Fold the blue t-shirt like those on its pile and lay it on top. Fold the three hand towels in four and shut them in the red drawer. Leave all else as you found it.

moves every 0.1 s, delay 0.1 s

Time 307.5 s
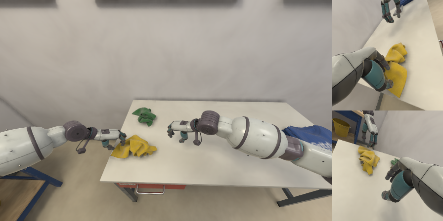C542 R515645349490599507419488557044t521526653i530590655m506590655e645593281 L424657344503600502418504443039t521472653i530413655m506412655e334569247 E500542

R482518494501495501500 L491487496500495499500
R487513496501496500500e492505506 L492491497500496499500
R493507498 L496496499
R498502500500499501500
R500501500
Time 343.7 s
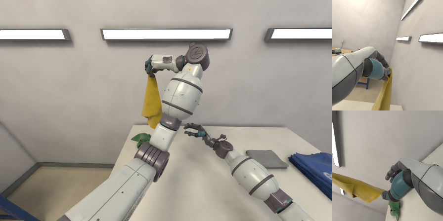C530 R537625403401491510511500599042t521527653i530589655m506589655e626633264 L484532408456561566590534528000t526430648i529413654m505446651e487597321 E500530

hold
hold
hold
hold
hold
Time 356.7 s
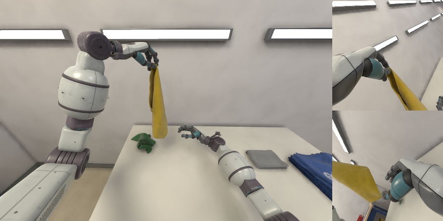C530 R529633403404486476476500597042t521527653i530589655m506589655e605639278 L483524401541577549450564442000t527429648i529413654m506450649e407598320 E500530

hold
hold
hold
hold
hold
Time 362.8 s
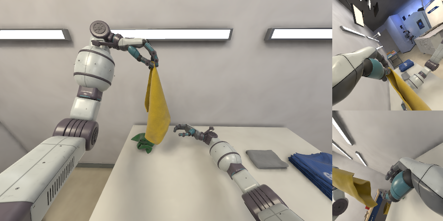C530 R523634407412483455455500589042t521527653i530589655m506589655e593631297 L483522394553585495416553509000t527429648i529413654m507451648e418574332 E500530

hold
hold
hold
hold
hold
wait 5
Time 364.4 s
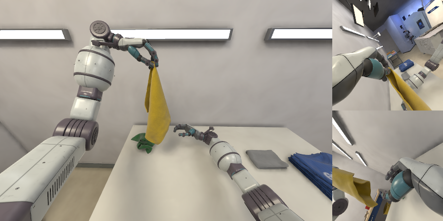C530 R523634407412483455455500589042t521527653i530589655m506589655e593631297 L483522394553585495416553509000t527429648i529413654m507451648e418574332 E500530

R495504488500506502500
R493506481499509502500
R491505476499511502500
R490506473499512503500
R489505474499512504500e507526454
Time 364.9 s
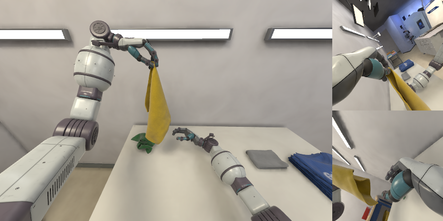C530 R519637399407481468468500595042t521527653i530589655m506589655e597640283 L483522394553585495416553509000t527429648i529413654m507451648e418574332 E500530

R487503475499512504500e504523456
R486502476500512503500e498522457
R486500475502512503500e489522458
R485500474504511504500e482522459
R483499474505511505500e476522461
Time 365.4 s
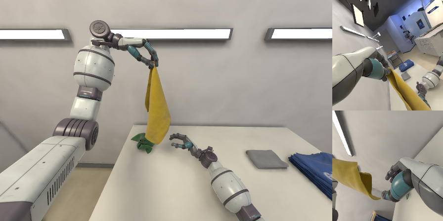C530 R512637386404476489490497599042t521527653i530589655m506589655e598653259 L483522393553585495416553509000t527429648i529413654m507451648e418574332 E500530

R482498477506511504500e471521463
R481497482505510504500
R481496489505509504500
R479495495503505503500
R501499501500500500500
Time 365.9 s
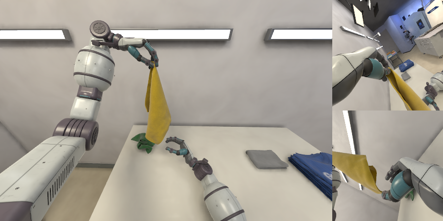C530 R505636379404471501505490599042t521527653i530589655m506589655e587662243 L483522394553585495416553509000t527429648i529413654m507451648e418574333 E500530

R501500501
hold
hold
hold
hold
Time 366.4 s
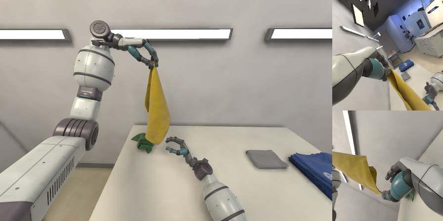C530 R505635378404471502505490599042t521527653i530589655m506589655e587661243 L483522393553585495416553509000t527429648i529413654m507451648e418574332 E500530

hold
hold
hold
hold
hold
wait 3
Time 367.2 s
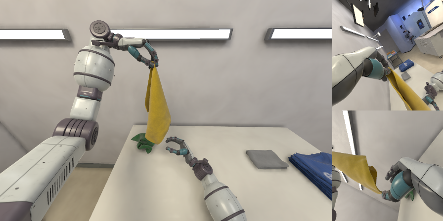C530 R505635378404471501505490599042t521527653i530589655m506589655e586661243 L483522393553585495416553509000t527429648i529413654m507451648e418574332 E500530

hold
R500497499500500499500 L500497500
R500493499499501498500 L500494500
R500488499499501497500 L500491500
R499486498498500497500 L500490499
R500485498498500497500 L500489499e497490501
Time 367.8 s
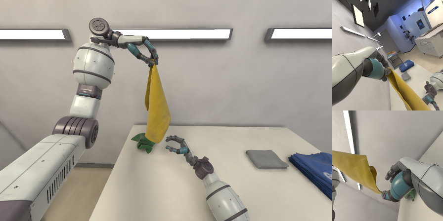C530 R505632378403474503505491599042t521527653i530589655m506589655e590660243 L482519394553585495416553509000t527429648i529413654m507451648e418572333 E500530

R500485498498501496500 L501489500e494488500
R499485498498501496500 L500488500e493487500
R499486498498501496500 L500489500e493488500
R500489498 L500492500
R500491499499500498500 L500493500
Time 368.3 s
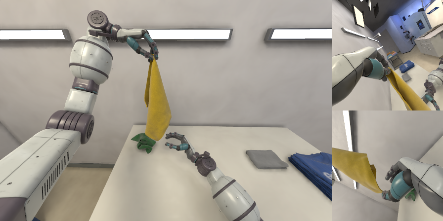C530 R505625377402481505506494600042t521527653i530589655m506589655e604654247 L483513394552585495415553509000t527429648i529413654m507451648e415566333 E500530

R500496499
hold
hold
L499499500
hold
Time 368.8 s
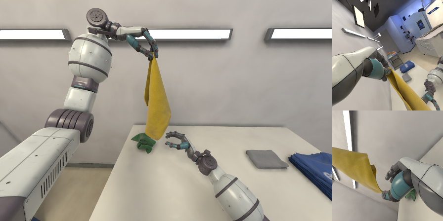C530 R505623377402482505506495600042t521527653i530589655m506589655e609651248 L483512393553585495416553509000t527429648i529413654m507451648e415564333 E500530

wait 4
L500500500
hold
R497499500
R492498501
R486497501
R480496501
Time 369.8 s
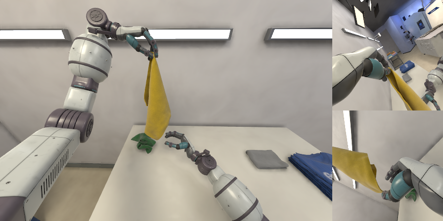C530 R503623377402482505506495600042t521527653i530589655m506589655e609651249 L482512393553585495416553509000t527429648i529413654m507451648e415564333 E500530

R476496501
R475495501
R479496501
R484497501
R490498501e504495510
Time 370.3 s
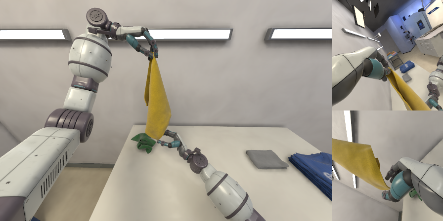C530 R492620377402482505506495600042t521527653i530589655m506589655e606650255 L482512393553585495416553509000t527429648i529413654m507451648e415564333 E500530

Re505495506
hold
hold
R500500499
hold
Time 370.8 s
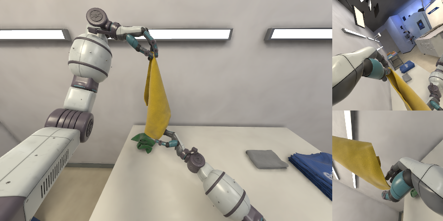C530 R489620378402482505506495600042t521527653i530589655m506589655e606649258 L482512393553585495416553509000t527429648i529413654m507451648e415564333 E500530

hold
Rt500502500i500497500m500498500
Rt500505500i500494500m500495500
Rt500505500i500494500m500495500
Rt500505500i500494500m500495500
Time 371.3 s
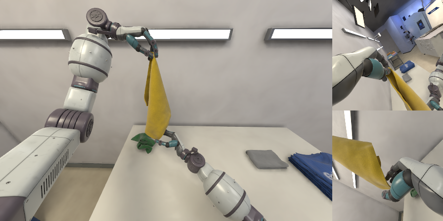C530 R489620378402482505506495600037t521529653i530586655m506587655e607649258 L482512393553585495416553509000t527429648i529413654m507451648e415564333 E500530

Rt500505500i500494500m500495500
Rt500504500i500494500m500495500
Rt500504500i500493500m500495500
Rt500505500i500493500m500495500
Rt500505500i500493500m500495500
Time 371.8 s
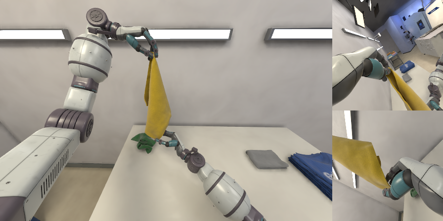C530 R489620378402482505506495600021t521536653i530577655m506579655e606649258 L482512393553585495416553509000t527429648i529413654m507451648e415564333 E500530

Rt500505500i500493500m500494500
Rt500505500i500493500m500494500
Rt500505500i500493500m500494500
Rt500505500i500492499m500494500
Rt500505500m500494500
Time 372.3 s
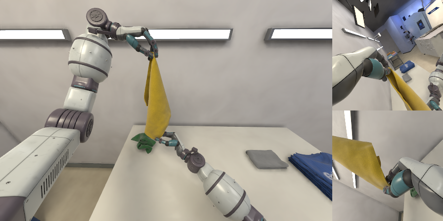C530 R489620378402482505506495600004t522543654i530566656m506570655e606649258 L482512393553585495416553509000t527429648i529413654m507451648e415564333 E500530

Rt500506500m500494500
Rt500503499m500494499
Rt501517495i499489496m500495498
Rt503531488i498480491m500492495
Rt505541481i497474487m501489493
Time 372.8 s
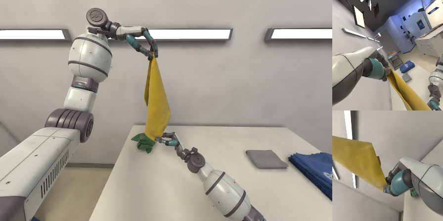C530 R489620378402482505506495600000t521544654i531563655m506562655e606649258 L482512393553585495416553509000t527429648i529413654m507451648e415564333 E500530

Rt505541482m501491494
hold
hold
hold
hold
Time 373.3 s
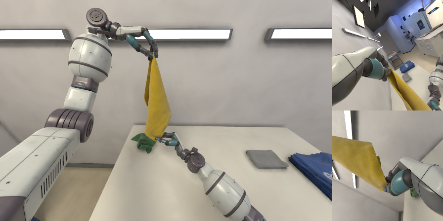C530 R489620378402482505506495600000t522546654i531563655m506560653e606649258 L482512393553585495416553509000t527429648i529413654m507451648e415564333 E500530

hold
hold
hold
hold
hold
Re498502499
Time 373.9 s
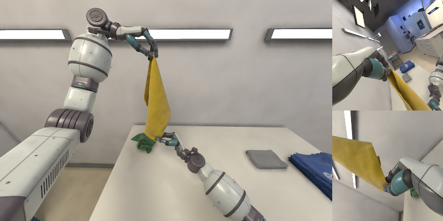C530 R489620378402482505506495600000t522546654i531563655m506560653e606649258 L482512393553585495416553509000t527429648i529413654m507451648e415564333 E500530

Re493506496
Re489508493
Re486509492
Re483511491
R505499500500501498500e492506493 L497501500499499499500
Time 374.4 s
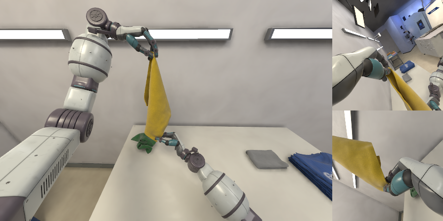C530 R489620378402482505506495600000t522546654i531563655m506560653e602652255 L482511393553585495416553509000t527429648i529413654m507451648e415564333 E500530

R513496501501502495500e515493500 L491502501496498498500
R523491502501502491500e540476508 L483502501493497496500
R533489502501503488500e553467510 L477506501491495495500
R538483503502504486500e547469505 L474507501490494494500
R537482502502504485500e530482496 L472510501488493494500
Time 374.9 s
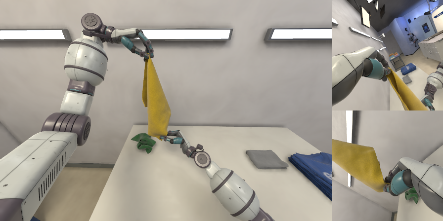C530 R498617378401494508509493599000t522546654i531563655m506560653e614645256 L476513394557581490418558500000t527429648i529413654m507451648e411568331 E500530

R534479502502504485500e517491493 L471509501488493493500
R532480503502505485500e513493495 L471511501488493493500
R530478504503505485500e513490499 L472512501489494494500
R527477504502504485500i497473487 L474514501489494494500
R523475504502504485500 L474514501488493493500
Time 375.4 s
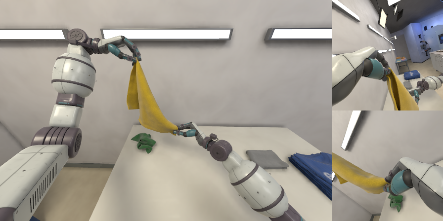C530 R517608380404521517514485598000t522547654i531563655m506560653e625638254 L462518394568571482427564476000t527429648i529413654m507450648e402579325 E500530

R518475504502505485500 L474516501488493493500
R513474504502505485500 L473516501488493494500
R510472504502504484500 L473517501488494494500
R509470504502504484500 L472518501489494493500
R508468505502505485500 L472521501489493493500
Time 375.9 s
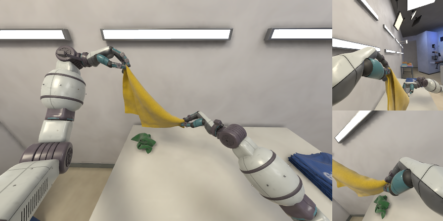C530 R527595383415546527517477596000t521547654i530564655m506560653e630631262 L448526394579558477439564453000t527429648i529413654m506450648e394591317 E500530

R506466505502505485500 L471524501488493494500
R505463505502504484500 L469525500488493494500
R505461505502504484500 L470526500489493493500
R504461505502504485500 L473528500489493493500
R503460506502505485500 L477529500488494494500
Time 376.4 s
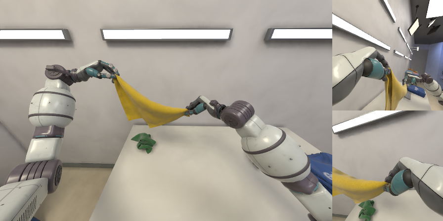C530 R531577386434567535518468593000t521547654i530564655m506560653e632617278 L432538395588542478455559433000t527429648i529413654m506449649e387604306 E500530

R502460506502505484500 L480529500488494494500
R501461505502504484500e495461537 L484529500489493494500
R499463505502504485500e493461535 L489530499489493494500e493524474
R497464504502505485500e489462534 L495528499488493493500e495523474
R495464504502505485500e487459533 L499527499488493493500
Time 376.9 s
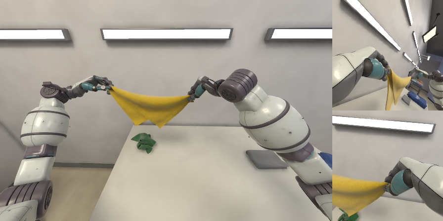C530 R533557389459580543516460590000t521547654i530564655m506560653e630598297 L423553394594527482470547417000t527429648i529413654m506449649e382616293 E500530

R492465504502504484500e488454531 L502529499489493494500
R490466504502504484500e485455530 L504529499489493494500
R487466503502505485500e479458530 L505528499489493493500
R484467504502505485500e474460529 L507530499488493493500
R481467504502505485500e472459527 L510530498488493493500
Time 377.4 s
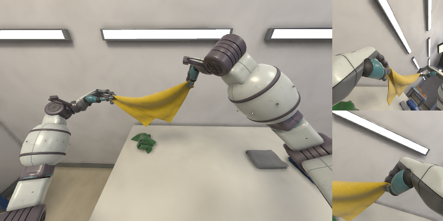C530 R530538391487586549511452587000t521548654i530564655m506560653e621576314 L424567395599512490487530405000t527429648i529413654m506449649e382629279 E500530

R479467503502504485500 L514530498489493494500
R478468503502504485500 L517531498489493494500
R477468503502505485500 L520530498489493494500
R478471503502505486500 L520527498490494494500
R482478502502503489500 L517522499492495495500
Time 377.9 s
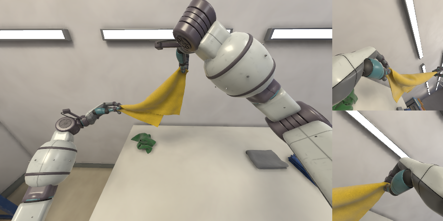C530 R520521394515584552505447585000t521548654i530564655m506560653e605554327 L432584394600499502502509400000t527429648i529413654m506449649e386640266 E500530

R488486502501502493500 L512515499494497497500
hold
L502501500
R501500500
hold
